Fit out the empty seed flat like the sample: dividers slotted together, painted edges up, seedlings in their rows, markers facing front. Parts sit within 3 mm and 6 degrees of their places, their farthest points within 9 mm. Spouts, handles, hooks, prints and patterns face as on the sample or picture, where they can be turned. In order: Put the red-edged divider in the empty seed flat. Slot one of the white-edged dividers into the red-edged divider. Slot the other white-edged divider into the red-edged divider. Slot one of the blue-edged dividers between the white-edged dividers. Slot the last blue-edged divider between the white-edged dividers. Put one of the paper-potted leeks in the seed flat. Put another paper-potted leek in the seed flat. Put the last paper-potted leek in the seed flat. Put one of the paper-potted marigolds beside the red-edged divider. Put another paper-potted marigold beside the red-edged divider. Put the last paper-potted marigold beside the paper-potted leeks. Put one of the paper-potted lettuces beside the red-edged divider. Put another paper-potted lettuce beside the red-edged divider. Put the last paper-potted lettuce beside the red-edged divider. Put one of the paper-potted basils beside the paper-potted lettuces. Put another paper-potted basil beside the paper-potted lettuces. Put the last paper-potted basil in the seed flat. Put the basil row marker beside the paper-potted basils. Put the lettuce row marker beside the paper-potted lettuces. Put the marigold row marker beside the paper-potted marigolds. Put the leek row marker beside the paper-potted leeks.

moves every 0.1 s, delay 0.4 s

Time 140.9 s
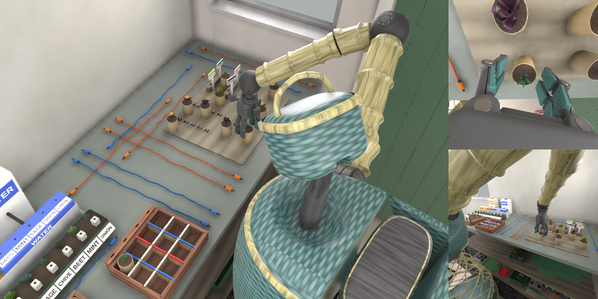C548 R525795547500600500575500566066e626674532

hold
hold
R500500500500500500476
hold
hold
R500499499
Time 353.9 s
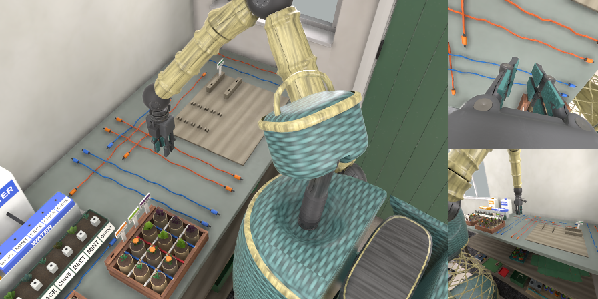C548 R451773507500600500587500451028e534629499

R518500551
R519500552
R518499551
R518499552
R518500552e519518520
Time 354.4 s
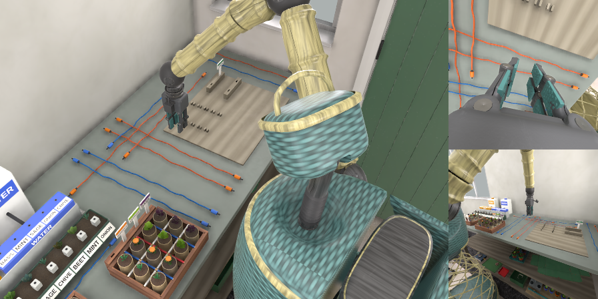C548 R461773536500600500587500451028e547636512

R518500551e518519519
R518500551
R518499552
R518500551
R518500552
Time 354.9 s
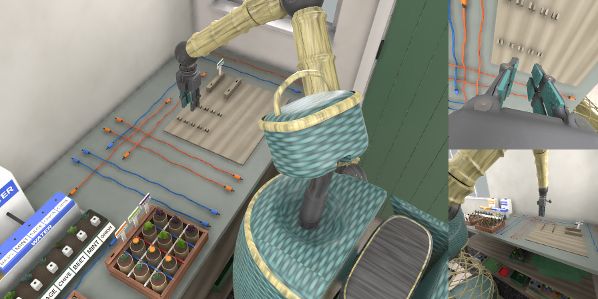C548 R471773566500600500587500451028e558645524

R518500551
R518499551
R518499551
R518499552501499500500
R517500551
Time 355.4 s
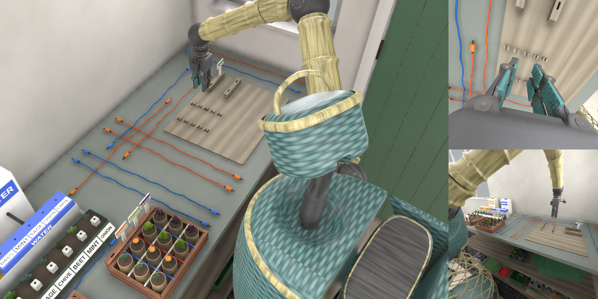C548 R481773595500600500587500451028e564657532

R517500549
R515500545
R513499538
R509499529
R505499518
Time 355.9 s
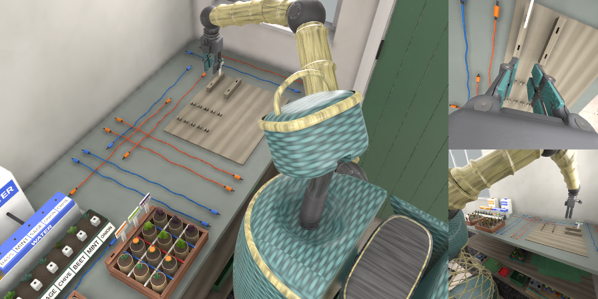C548 R490773624500600500588500452028e562672540

R503499510
R501499504
hold
R499499499
hold
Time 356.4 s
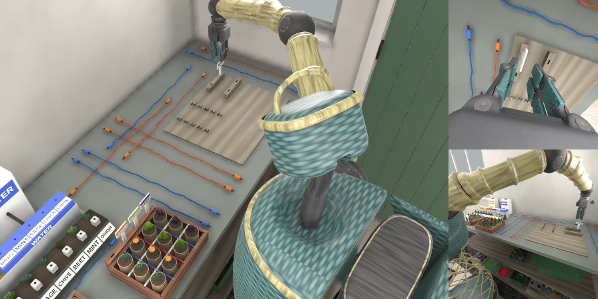C548 R496773641500600500588500452028e558682543

hold
hold
hold
hold
R499498498
hold
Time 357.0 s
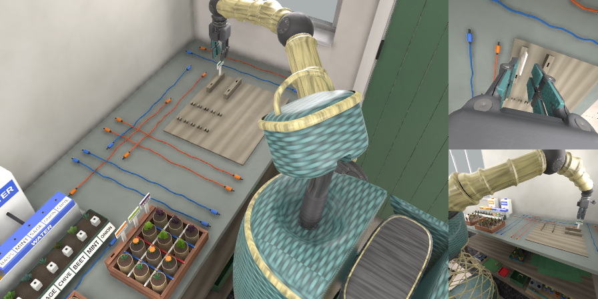C548 R496773642500600500588501452028e558683543

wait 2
R499502499
R498507499500501500500
R498514498
R499519498500501499500
R500521499e499513504
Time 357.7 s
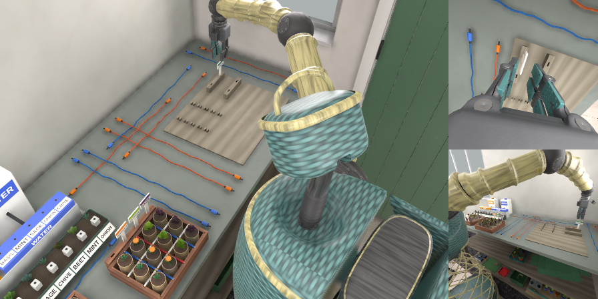C548 R496773641500600500588501452028e558683543

R499520499
R500516499
R500508499
R500503499
hold
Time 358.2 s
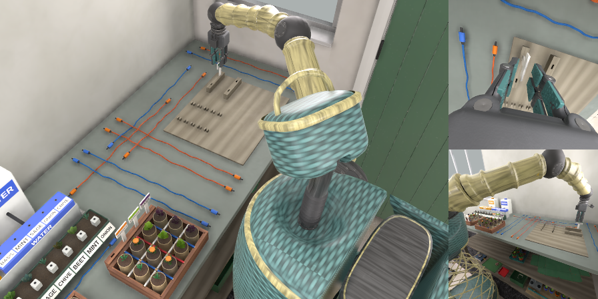C548 R495783641501600500587500450028e556688545

hold
hold
hold
R500499499500500500472
hold
hold
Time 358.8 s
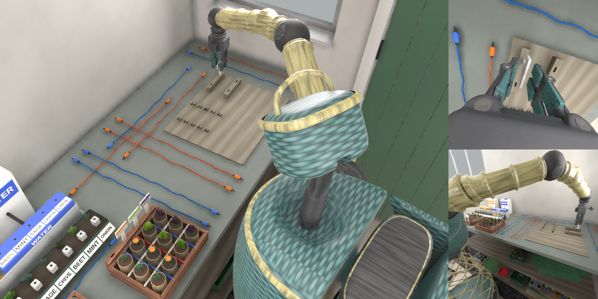C548 R495786641500600500587500450028e556689545

hold
hold
hold
hold
hold
R500495499
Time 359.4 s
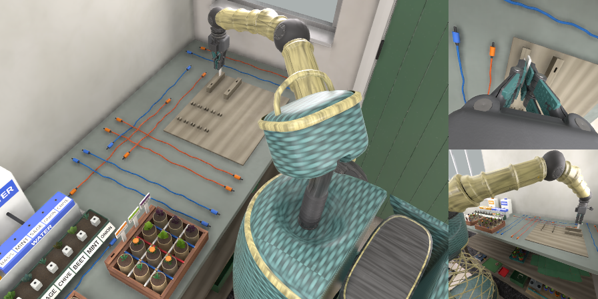C548 R495786641500600500587500451003e556689545

R500490499
R500486499
R500484499
R499481499
R499478499
R500472499
R500464499
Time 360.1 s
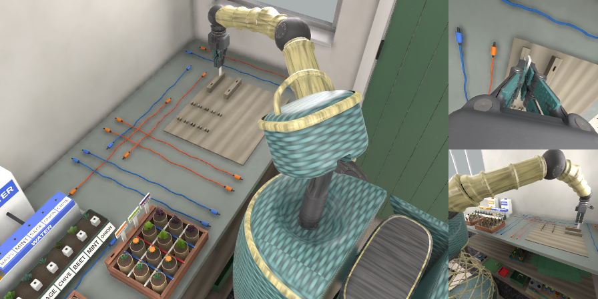C548 R495782641500600500587500450003e557687544

R498454496
R496450491
R492452479
R490461470
R493478478
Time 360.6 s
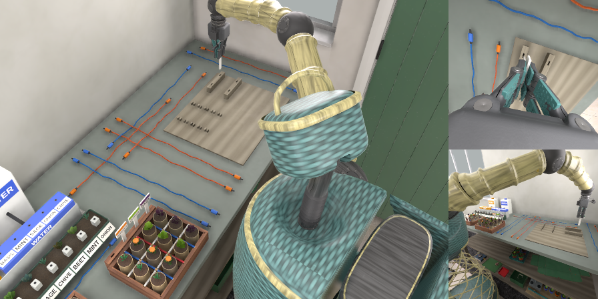C548 R495767641500600500587500451003e558679542

R497493492499500500500
hold
hold
hold
hold
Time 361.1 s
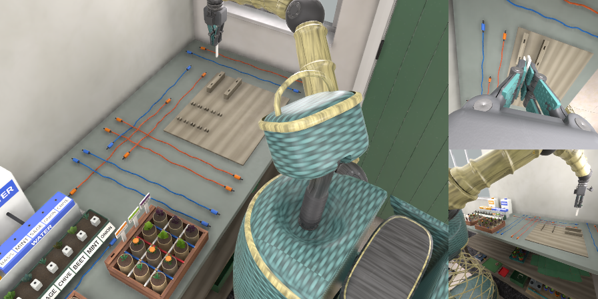C548 R492747631500600501587500451003e562665537

R498498497
R499498498
hold
hold
hold
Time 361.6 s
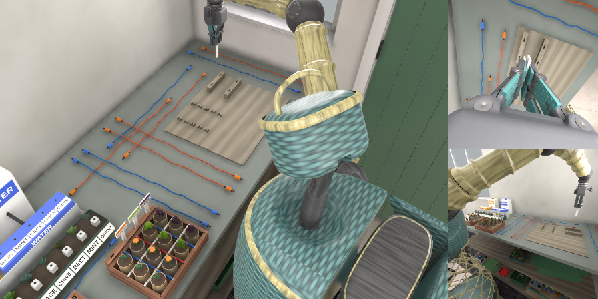C548 R492748631500600500587500451003e562666537

R491497477
R483495455e514473487
R480493445
R480495444
R480498446
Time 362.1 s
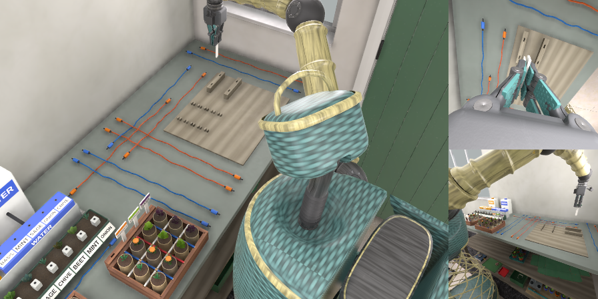C548 R492748630500600500587500450003e563663536

R481499448
R481500448
R480499447
R479498446e498481485
R481498447
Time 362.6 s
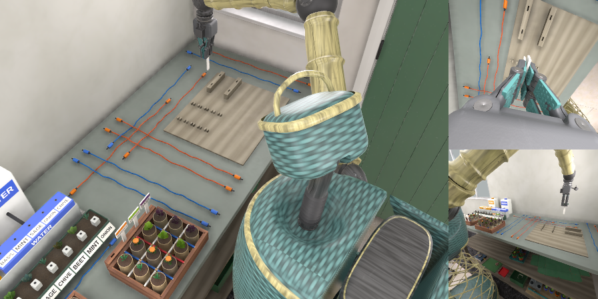C548 R481746601500600501587500451003e568647526

R481499447
R481499448
R480499447
R480499447
R480499447
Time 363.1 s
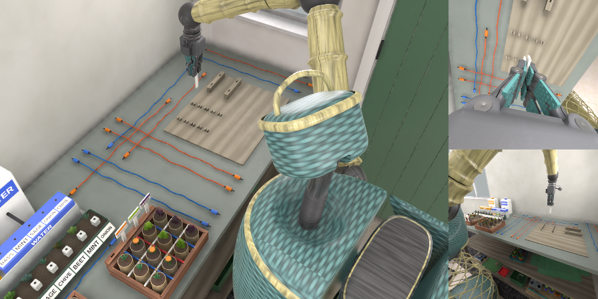C548 R472746572500600500587500451003e565636517

R480499447
R481499448e487488483
R481498448
R481499448499500501500
R480499448
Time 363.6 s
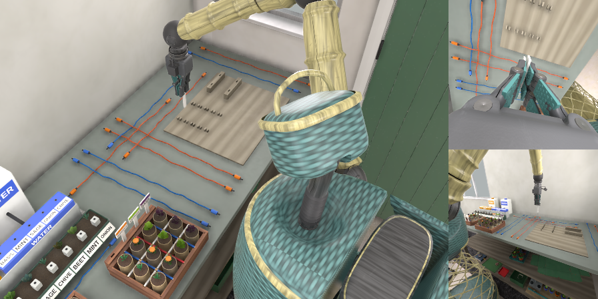C548 R461746542501600500587500450003e557626506

R480499447
R481499448
R481499448
R480499448
R480499448
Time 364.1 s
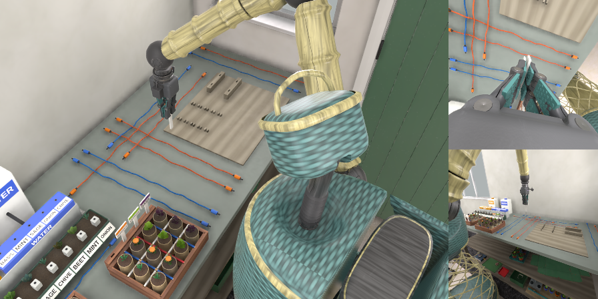C548 R451746513500600500587500450003e547620494

R480499448
R481499448
R481500448
R480500447
R480499448
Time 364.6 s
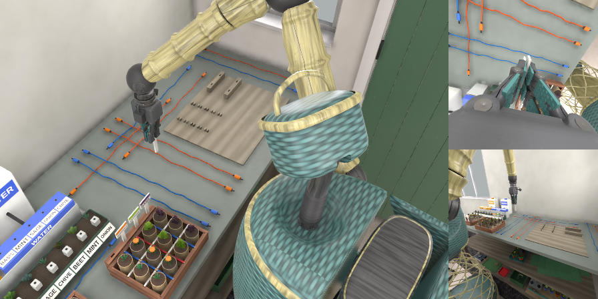C548 R441746484500600500587500451003e535615479

R480499448
R481500449
R481500448
R480500448
R480501448
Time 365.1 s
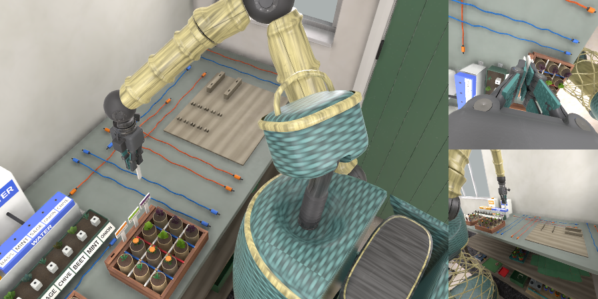C548 R431745455500600500587500450003e523613463

R481504450
R482508452
R484513457
R488517467
R492519479
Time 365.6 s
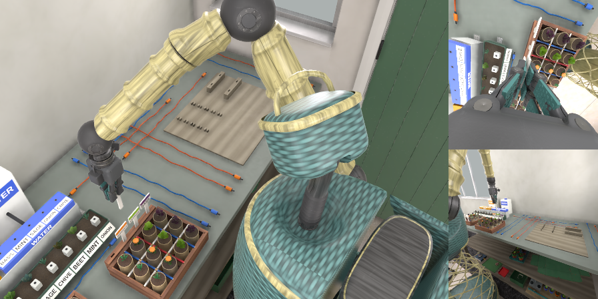C548 R421746426500600500587500450003e511614445

R496515490e488508498
R499510497e493506507
R500505500e497505511
R500502500e498504510
R500501500e499502506
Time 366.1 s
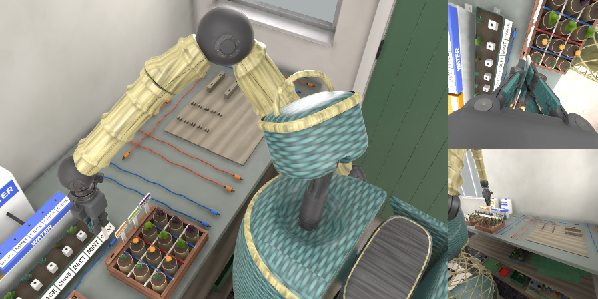C548 R414754407500600500587500451003e501620436

Re500500502
hold
hold
hold
hold
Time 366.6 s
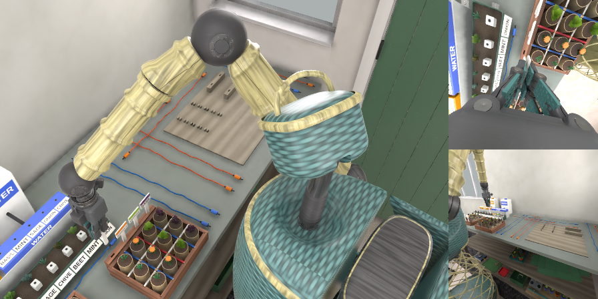C548 R414757407500600499587500451003e500621439

R501501501
R501502502
hold
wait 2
R501504500
R501509501
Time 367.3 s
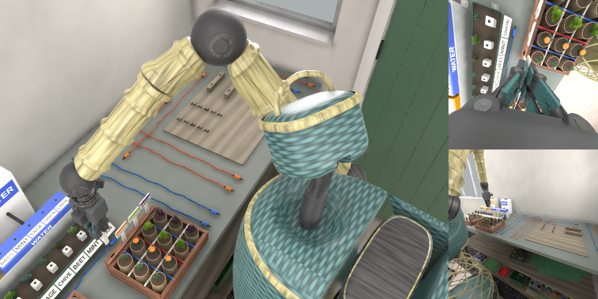C548 R415757408500600499587500451003e500621440

R500518501
R500525500501499500500
R500528499e484515508
R501526499e485516514
R501519501e489511507
R500511501e494505500
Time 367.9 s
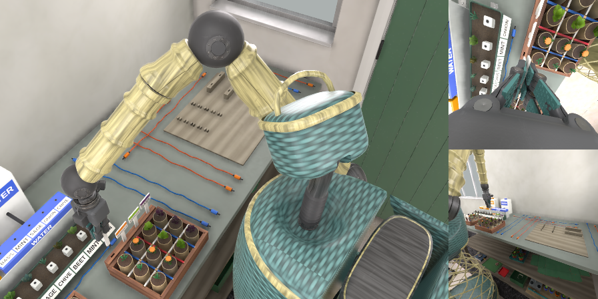C548 R415763408500600500587500451003e496624438

R500505499e497502499
R500502499e499501499
hold
hold
hold
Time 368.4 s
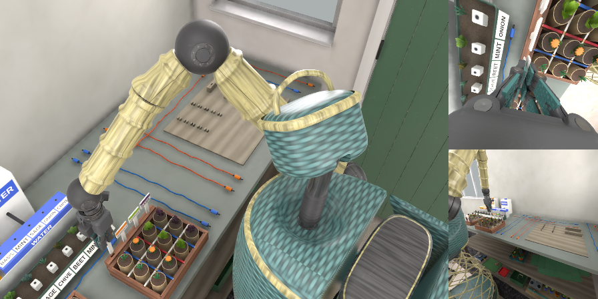C548 R415774408500600500587500451003e490630442

hold
hold
hold
hold
R501501499
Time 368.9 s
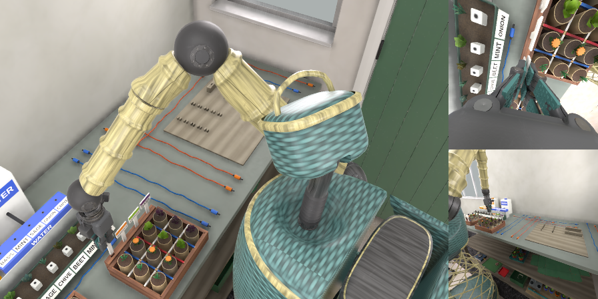C548 R415774408500600500587500451003e491630442

R501502499500501500500
R501504499
R500505499
R500505500e497504504
R500505500e497504507
R501506500
R501506500
